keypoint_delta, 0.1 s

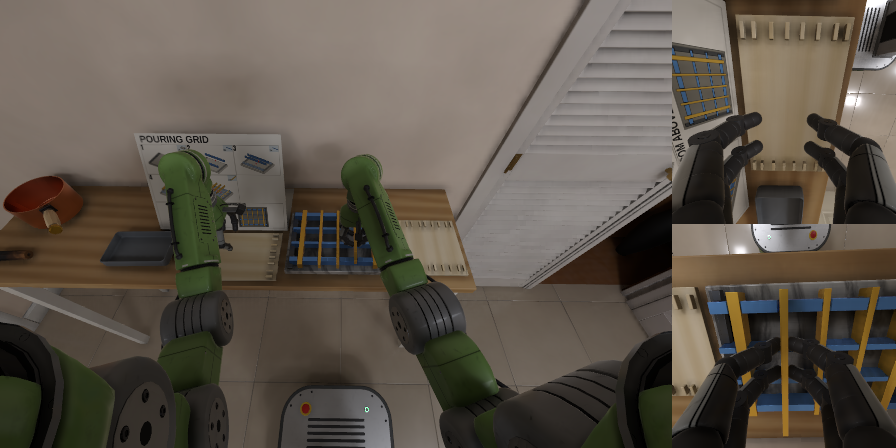R 58 645 428, 0 100 0, -100 0 2, 1, tips 18 -8 146, 18 10 146, -18 9 146, -18 -8 146. L -315 627 419, 0 100 0, -1 0 -100, 50, tips 19 33 147, 18 -33 147, -18 -33 147, -18 33 147. Base. Camera 715, 0 80 60, 100 0 0

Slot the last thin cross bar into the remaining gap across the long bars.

R502501500492500501501499500t500527483i500461472m500464475r500536475 L500500500499500500499500500t500500500i500500500m500500500r500500500 B500500500
